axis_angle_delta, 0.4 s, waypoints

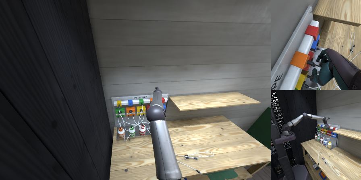R 804 -153 396, 47 45 -76, 0 -86 -51, 14, tips 17 27 107, 17 68 108, 7 43 73, -10 41 64, -21 39 59. Base. Camera 35 141 1011, 87 -11 -47, -13 -99 0

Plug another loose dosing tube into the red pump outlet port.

position: -13.7 -2.0 5.0; gripper: 1.3; thumb: 0.0 0.0 0.0; index: 0.0 -0.2 0.0; middle: 0.0 0.0 0.0; ring: 0.0 -0.1 0.2; little: 0.0 0.0 0.0
base: 0.0 0.0 0.0
